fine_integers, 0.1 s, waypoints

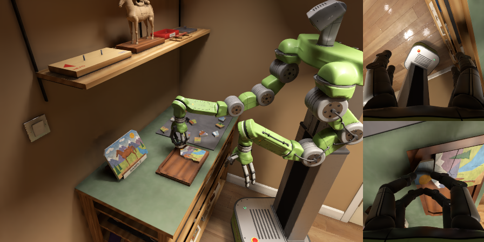R 644 -105 874, 3 4 -100, -81 59 0, 27, tips 18 -21 146, 18 22 147, -18 5 142, -18 -6 142. L 357 181 908, 0 0 -100, 49 -87 0, 126, tips 18 74 147, 18 -74 147, -18 -74 147, -18 74 147. Base. Camera 653 965 1680, -2 -85 -52, -100 1 1
64441,-10528,87361,-13985,27636,348,2686,1794,-2106,14649,1842,2180,14698,-1842,548,14155,-1842,-590,14161,35675,18110,90826,-30364,-7985,-43,12610,1842,7400,14658,1842,-7406,14654,-1842,-7407,14654,-1842,7408,14654,0,0,0

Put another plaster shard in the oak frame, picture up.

64453,-10604,87075,-13944,27648,349,1252,1815,-220,13860,1842,-530,13498,-1842,-424,13657,-1842,381,13665,35669,18119,90823,-30362,-7985,-47,12610,1842,7401,14657,1842,-7408,14653,-1842,-7408,14653,-1842,7409,14653,82,38,1
